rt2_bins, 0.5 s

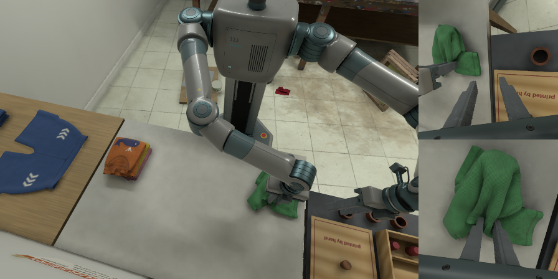R 591 219 33, 0 -6 -100, 0 100 -6, 19. L 605 399 143, 0 -37 -93, -10 92 -37, 43. Base. Camera 882 56 875, -50 -15 -85, -25 97 -2

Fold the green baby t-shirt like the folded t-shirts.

0 128 124 128 128 128 128 240 128 128 128 128 128 128 169 128 128 128
